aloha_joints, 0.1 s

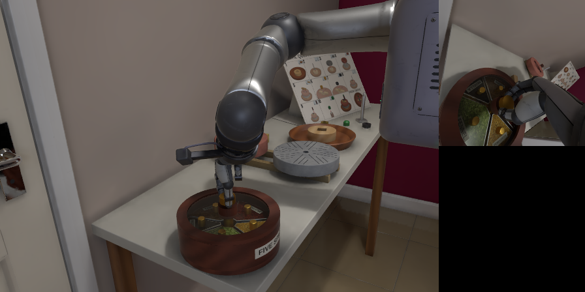R joints 88 -3 74 106 -110 -109 158, 354 94 99, 0 0 -100, 66 -75 0, 22, tips 13 21 104, 20 55 105, 5 56 105, -8 37 47. Torso joints 729. Base. Camera 30 567 418, 54 -76 -36, -83 -56 -5
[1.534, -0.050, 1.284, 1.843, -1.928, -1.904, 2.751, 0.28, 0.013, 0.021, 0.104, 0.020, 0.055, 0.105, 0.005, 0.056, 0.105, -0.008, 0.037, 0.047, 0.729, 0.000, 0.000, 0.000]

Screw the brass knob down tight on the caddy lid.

[1.523, -0.066, 1.296, 1.806, -1.889, -1.934, 2.811, 0.09, 0.014, 0.029, 0.103, 0.019, 0.052, 0.104, 0.005, 0.053, 0.104, -0.008, 0.037, 0.047, 0.729, 0.000, 0.000, 0.001]
